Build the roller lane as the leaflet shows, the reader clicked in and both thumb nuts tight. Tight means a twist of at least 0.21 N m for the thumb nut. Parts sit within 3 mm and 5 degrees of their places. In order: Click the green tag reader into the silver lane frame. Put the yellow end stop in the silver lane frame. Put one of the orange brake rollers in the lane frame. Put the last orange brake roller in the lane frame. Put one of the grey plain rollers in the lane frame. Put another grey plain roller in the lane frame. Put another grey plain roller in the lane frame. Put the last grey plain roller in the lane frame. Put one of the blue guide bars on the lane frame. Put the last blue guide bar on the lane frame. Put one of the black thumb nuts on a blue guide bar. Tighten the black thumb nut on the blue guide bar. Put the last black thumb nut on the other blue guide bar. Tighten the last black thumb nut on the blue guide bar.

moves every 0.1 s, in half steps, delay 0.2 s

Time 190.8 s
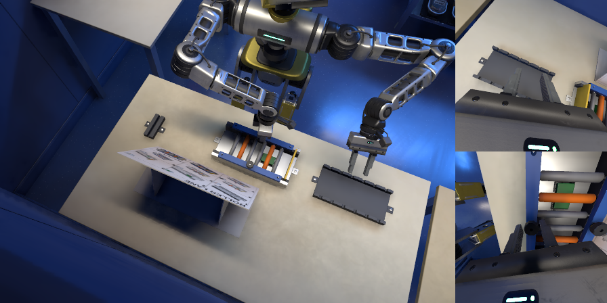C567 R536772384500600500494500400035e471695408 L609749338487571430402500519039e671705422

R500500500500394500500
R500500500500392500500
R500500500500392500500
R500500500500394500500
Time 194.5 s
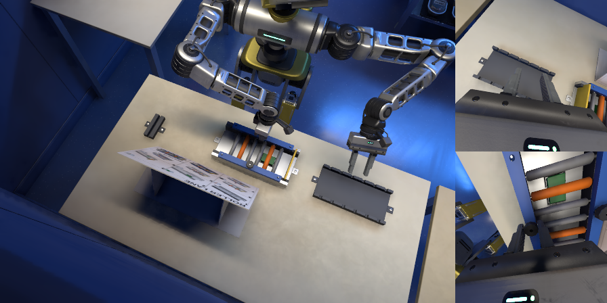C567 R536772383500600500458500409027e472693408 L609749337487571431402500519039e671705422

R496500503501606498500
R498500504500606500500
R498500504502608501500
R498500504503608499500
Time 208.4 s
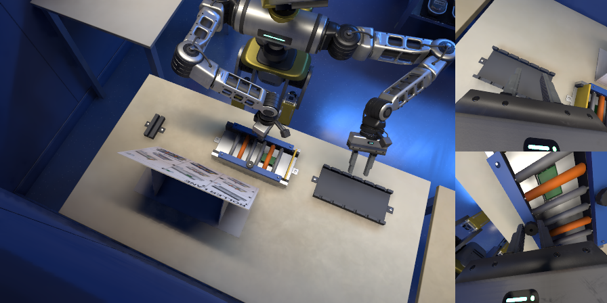C567 R536772383500600500433500426027e472693408 L609749337487571431402500519039e671705422

R498500504503606499500e505480503
R498500504502606501500
R498500504500606500500
R498500504501606498500
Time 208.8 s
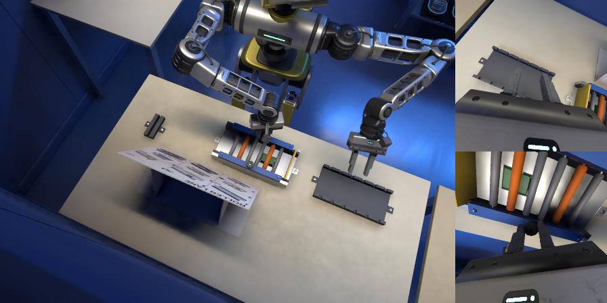C567 R536772383500600500401500489027e473690408 L609749337487571430402500519039e671705422

R498500504501608498500
R501500503501608498500
R501500503501606498500
R501500503501606498500
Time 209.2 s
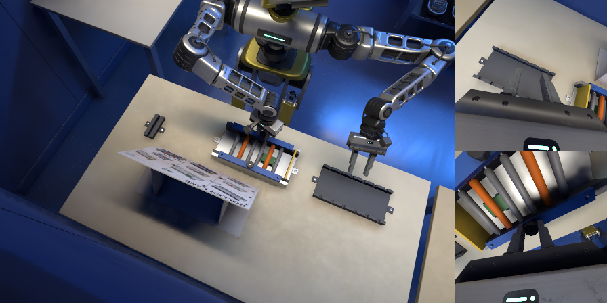C567 R536772383500600500431500572027e475686408 L609749337487571430402500519039e671705422

R501500503501582498514
R501500503500538500508
R498498499500510500500
hold
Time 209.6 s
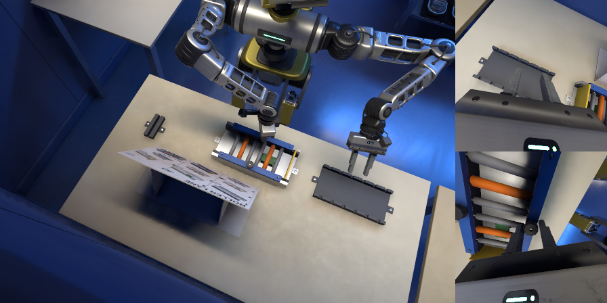C567 R536772384500600500498500600041e477683409 L609749338487571430402500519039e671705422

R500500500500476500500
R500500500500436500500
R500500500500410500500
R501500498500402500500
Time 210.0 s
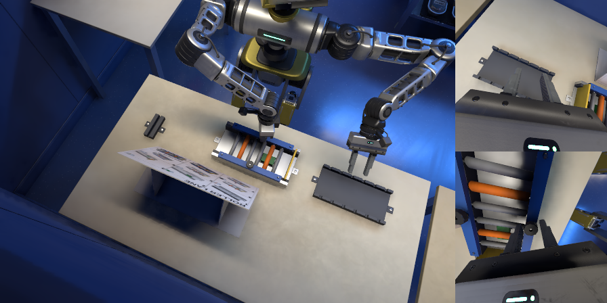C567 R536772384500600500496500600035e477683409 L609749338487571430402500519039e671705422

R500502500500400500500
R500500500500400500500
R500500500500402500500e494510499
R500500500498402499500
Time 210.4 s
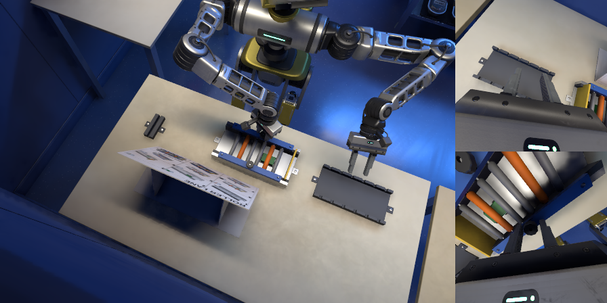C567 R536772384500600500430500572035e474687408 L609749338487571430402500519039e671705422

R500500500498400499500
R500500500499400502500
R500500500499402502500
R500500500500402500500
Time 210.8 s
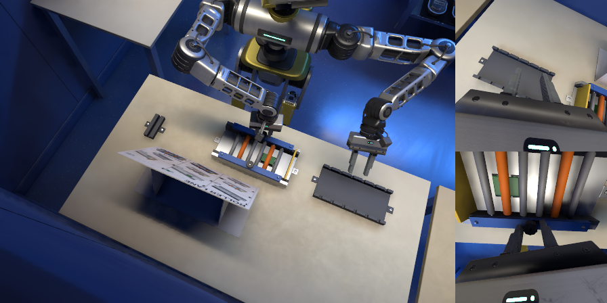C567 R536772384500600500401500514035e473690408 L609749338487571430402500519039e671705422

R500500500500402500500
R500500500500400500500
R500500500500400500500
R500500500500402500500
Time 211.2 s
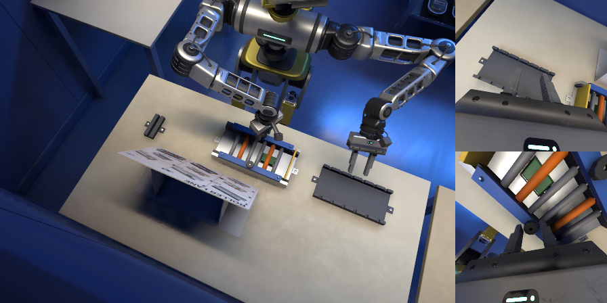C567 R536772384500600500425500434035e472693408 L609749338487571430402500519039e671705422

R500500500500402500500e500502500
R500500500500400500500
R500500500500400500500
R500500500500402500500
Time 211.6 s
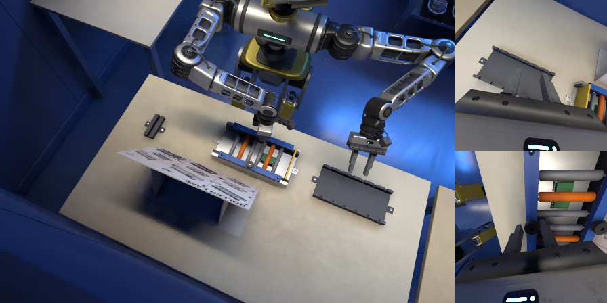C567 R536772384500600500491500400035e471695408 L609749338487571431402500519039e671705422

R500500500500402500500
R500500500500400500500
R500500500500424500500
R500500500500464500500
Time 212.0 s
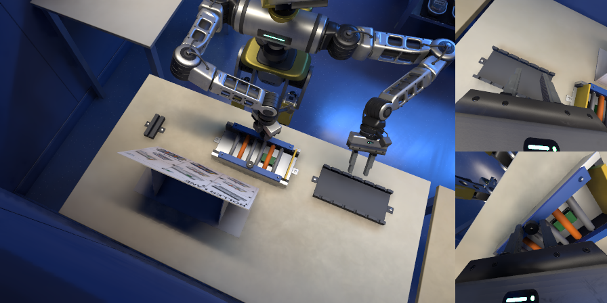C567 R536772384500600500562500422035e470697408 L609749338487571430402500519039e671705422

hold
hold
R500500500500484500500
R500500500500470500465
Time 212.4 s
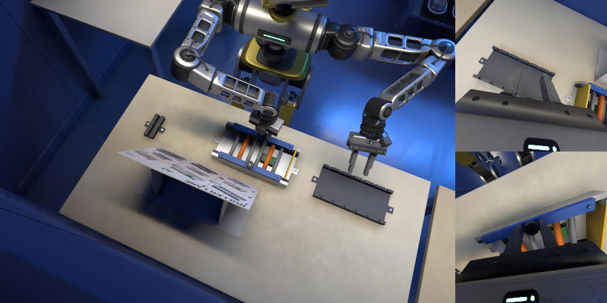C567 R536772384500600500586500448035e470698407 L609749338487571430402500519039e671705422

R500500500500480500500
R497500501499494502500
hold
R497500501500508500500
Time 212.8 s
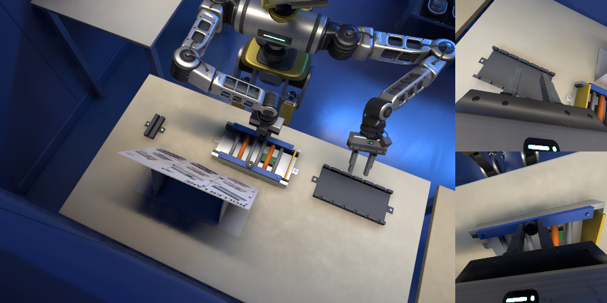C567 R536772384500600500592500460027e470699407 L609749337487571430402500519039e671705422

R497500501500544500500
R497500501500584500500e504486500
R497500501500602500500
R497500501500606500500
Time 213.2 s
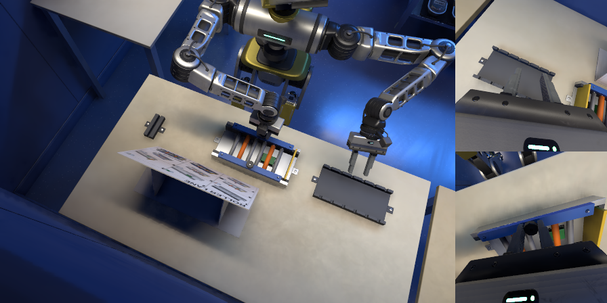C567 R536772384500600500586500449027e470699407 L609749337487571430402500519039e671705422

R497500501500606500500
R497500501500606500500
R497500501501606498500
R497500501501606498500e504486502
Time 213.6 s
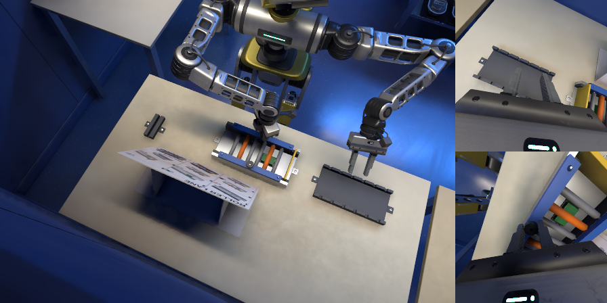C567 R536772384500600500525500403027e471696407 L609749337487571430402500519039e671705422

R497500501500606500500
R496500503502606501500
R496500503502606501500
R496500503502604501500
